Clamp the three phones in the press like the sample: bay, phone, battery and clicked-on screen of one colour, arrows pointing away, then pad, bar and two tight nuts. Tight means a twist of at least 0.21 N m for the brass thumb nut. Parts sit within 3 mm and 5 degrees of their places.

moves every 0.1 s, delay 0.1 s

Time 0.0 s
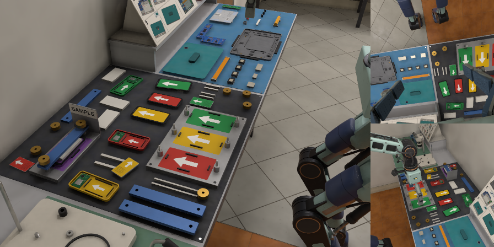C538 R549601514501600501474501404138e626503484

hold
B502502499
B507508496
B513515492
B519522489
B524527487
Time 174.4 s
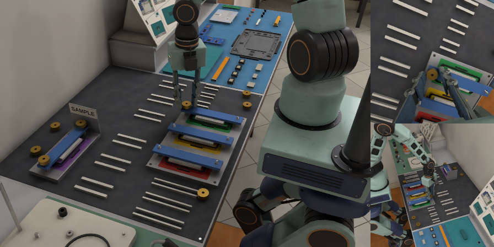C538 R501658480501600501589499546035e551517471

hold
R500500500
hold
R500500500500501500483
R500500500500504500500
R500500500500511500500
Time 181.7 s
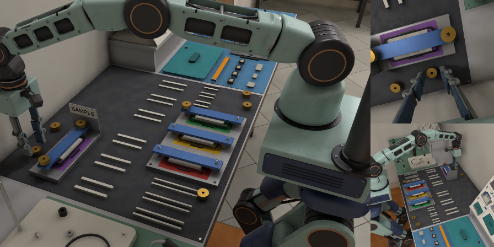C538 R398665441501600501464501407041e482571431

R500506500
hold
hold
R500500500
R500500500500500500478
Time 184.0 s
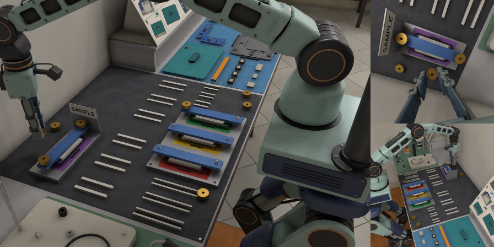C538 R409649440499600502540502408027e493545435

R550496497500445499500
R550500497500445498500
R551503496500444498500
R549504496500445499500
R550504497500444499500
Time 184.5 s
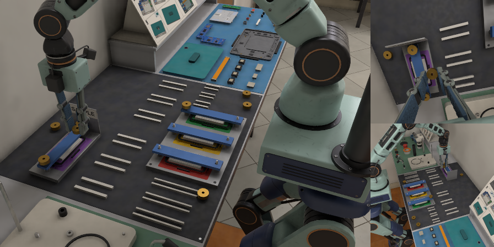C538 R436649438500600501599500489027e509527444

R549503497500445499500
R550503497500445499500
R550503497500445499500
R550504497500444498500
R550504497500444498500
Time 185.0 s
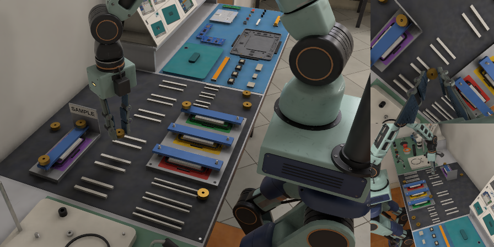C538 R460650437499600502568499573027e522519449

R548505497500446499500
R536505498500457499500
R524506499500469499500
R512504499499483499500
hold
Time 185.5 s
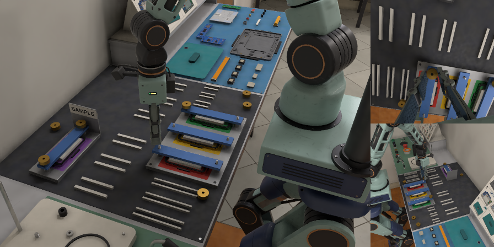C538 R482653435500600502488498599027e533514454

hold
hold
R501504500
R502507499
R501507499
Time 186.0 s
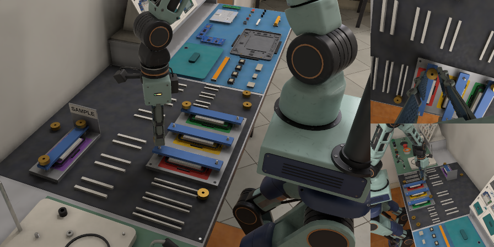C538 R483654435501600501483499599027e533515455

R500505500
R499504500
R500504500
R500504500
R500504500
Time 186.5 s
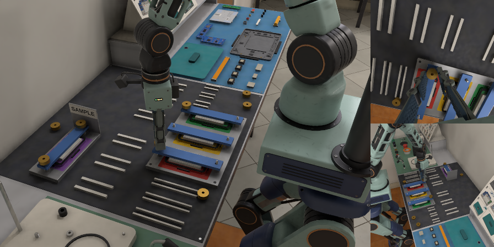C538 R483657435501600501483499599027e530516456

hold
hold
R501503500500524500500
R501503500500549500500
R501503501500559500500
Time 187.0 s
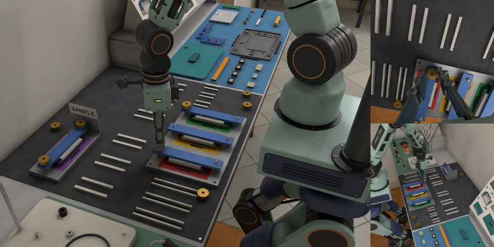C538 R483657435500600501508499600027e529515452

R500503501500560500500
R500503501500560499500
R501503501500560499500
R501503501501561500500
R501503501501560500500
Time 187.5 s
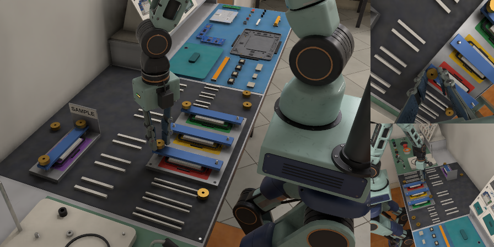C538 R483657435500600500588500547027e529513444

R501503501500560499500
R501503501500560499500
R501503501501561499500
R501503501501561499500
R502503501500561500500
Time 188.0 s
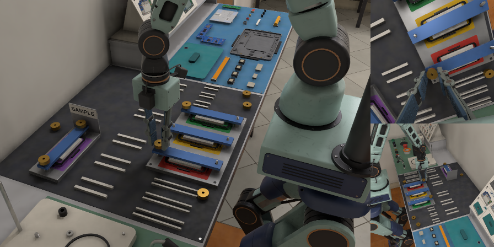C538 R483657435500600501574500432027e527512433

R502503501500561500500
R502503501500560499500
R502503501500560499500
R502503501500561500500
R502503500500561500500
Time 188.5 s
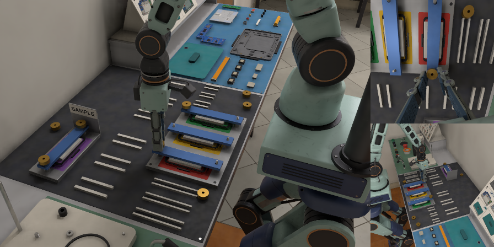C538 R483657435500600501471501404027e526512424

R502503500500560500500
R502503500500561500500
R502503500500561500500e495505478
R501503500500560500500
R501503500500560500500
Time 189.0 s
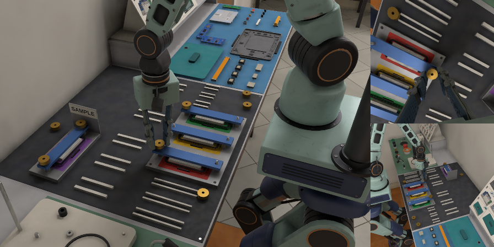C538 R483657435500600501401500485027e525513414

R501503500500561500500
R501503500501560500500
R501503500501561500500
R501503500501561500500
R500503500501561501500
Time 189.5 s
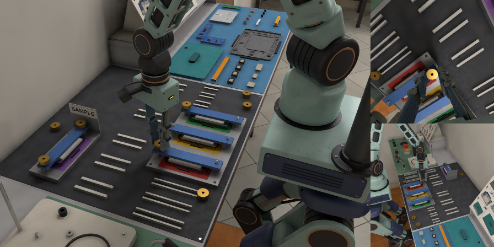C538 R483657434501600501435500576027e524515406

R500503500501561501500
R500503501501560500500
R500503501501560500500
R500503501501556500500e495517471
R500503501501536500500
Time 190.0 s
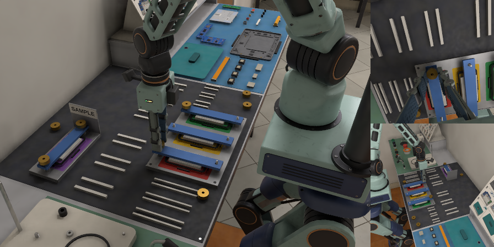C538 R483657434501600500540499592027e522520393

R500503501501514500500
hold
hold
R500503501500496500514
R500503501500489500508e499500501
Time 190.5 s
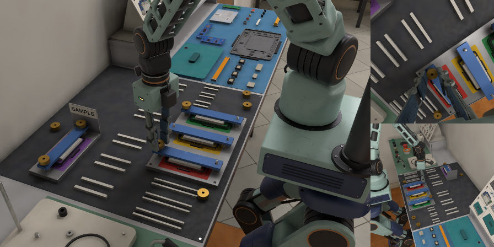C538 R483657434501600501566499575027e522523388

R500503500501471500500
R500500499501452499500
R500499500500444499500
R500499501499443500500
R500500500499443500500
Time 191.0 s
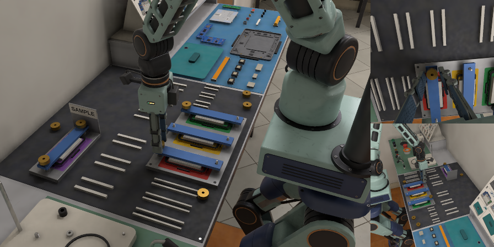C538 R483658434501600501497499600035e523519398

R500500500500442500500
R500500500500442499500
R500499500500443499500
R499499500500443500500
R500500500500442500500
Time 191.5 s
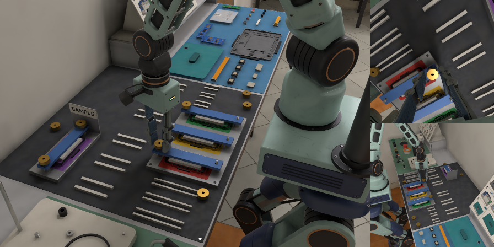C538 R483658434501600501410500543035e524515409

R501500500500443499500
R500500500499442499500
R500500500499442499500
R500500501500444500500
R500500500500443500500
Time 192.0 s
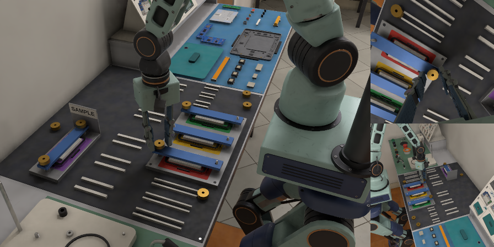C538 R483658435501600501420501440035e526513419

R500500500500443499500
R500499500500443499500
R500499500499442499500
R500500500499443500500
R500500500500443500500
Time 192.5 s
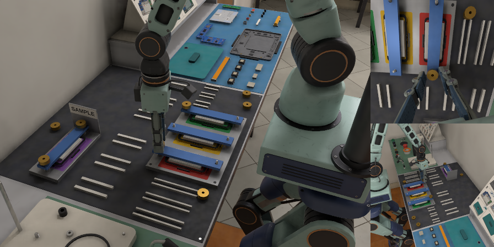C538 R483658435501600501516501401035e527512428

R501500500500442500500
R500500500500442500500e500500513
R500500500500443499500
R500500500500441499500
R500500500499443500500
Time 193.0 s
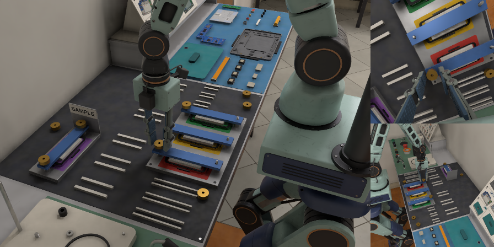C538 R483658435501600501595500469035e527512436

R500500500499443500500
R500500500500443500500
R500500500500443500500
R501500500500442500500
R500500500500445500500e503504515
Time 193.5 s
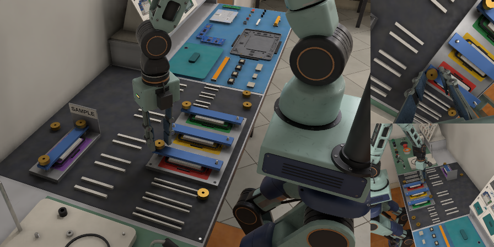C538 R483658435501600501571499570035e528514446

R500500500499467500500
hold
R500500501500499500500
hold
R500500500500501500483
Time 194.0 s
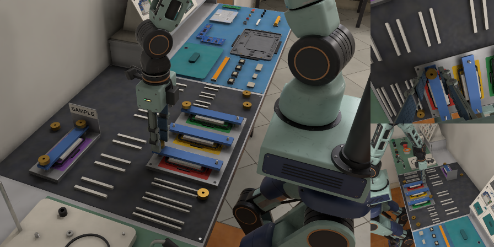C538 R483658435501600501538499593035e529514449

R500500500500504500500
R500500500500511500500
R500500500500530500500
R500500501500549500500
R500500501501557500500
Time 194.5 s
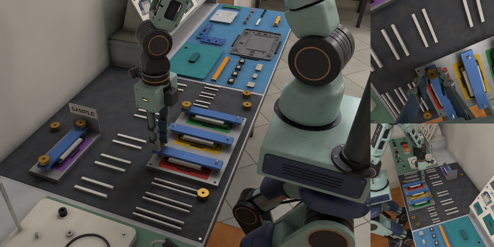C538 R483658435500600501557499582025e529514447

R501500501501558500500
R501500501500559500490
R501500501500559500500
R501500501501559500500
R501500501501560499500
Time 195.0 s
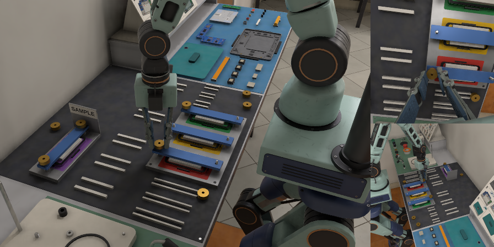C538 R483658435500600501598500478025e528512436

R501501501500559500500
R502501501500559500500
R502501501500559500500
R502501501500559499500
R502501501500558499500
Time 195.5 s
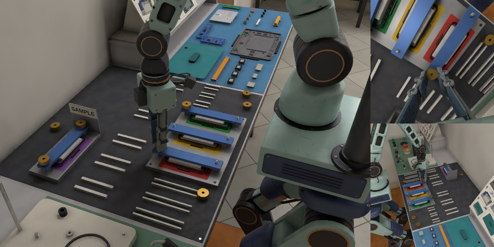C538 R483658435500600501526501403025e527512428

R502501500500560499500e496501479
R502501500500558500500
R502501500500559500500
R502501500500558500500
R502501500500558500500
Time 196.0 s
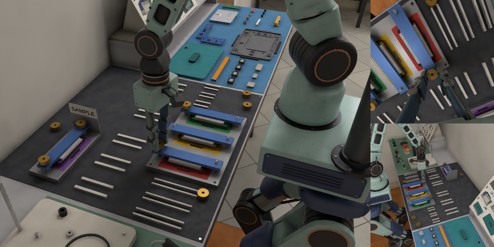C538 R483658435500600501433501426025e526512420

R501501499500559500500
R501501499500559500500
R501501499500557500500
R501501499500559500500
R501501499500559500500
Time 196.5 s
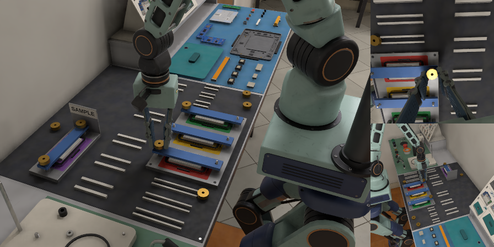C538 R483658435501600501403500524025e524514410

R500501499501559500500
R500501499501558501500
R500501500501557501500
R500501500501557501500
R500501500501557500500
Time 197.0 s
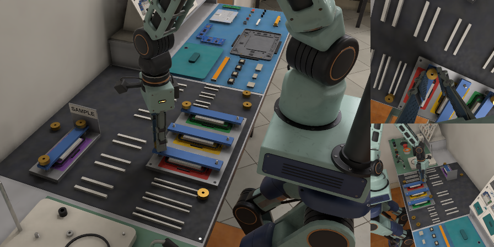C538 R483658434501600500479500598025e523518399

R500501500501558500500
R500501500501555501500
R500501500501534500500
hold
R500501501500501500500
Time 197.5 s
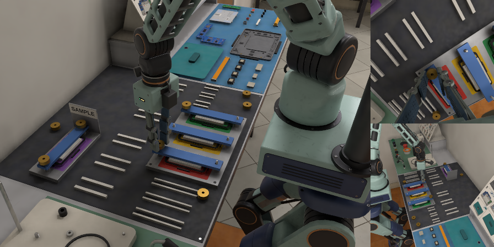C538 R483658434500600501566499575025e522524388

hold
hold
R500501500500496500514
R500501500500489500510
R500501500500470500500
